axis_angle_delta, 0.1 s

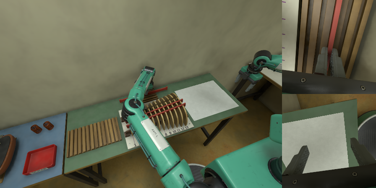R 493 -412 980, 0 0 -100, -100 1 0, 82. L 769 176 848, 0 13 -99, 100 -1 0, 7. Base. Camera 106 392 1646, 63 -17 -76, -31 -95 -5

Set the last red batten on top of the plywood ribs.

right position: 0.0 0.0 0.0; rotation: -0.93 -0.37 -0.04 0.1
left position: -0.2 0.0 4.4; gripper: 0.4
base: 0.0 0.0 0.0
